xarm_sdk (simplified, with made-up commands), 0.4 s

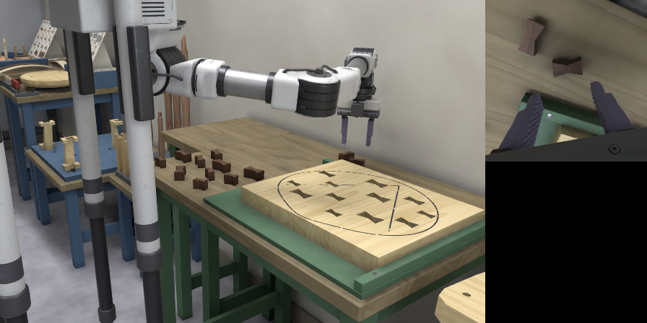R 781 -129 88, -1 0 -100, 56 -83 0, 56. Base. Camera -272 -1023 485, 56 76 -33, 81 -59 0
arm.set_servo_cartesian([780.7, -129.2, 87.9, -179.9, 0.4, 34.1])
arm.set_gripper_position(432)
base.move(0.0, 0.0, 0.0)

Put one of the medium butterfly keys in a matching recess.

arm.set_servo_cartesian([794.5, -126.9, 59.9, -180.0, 0.1, 25.7])
arm.set_gripper_position(409)
base.move(-0.1, 0.1, 0.0)
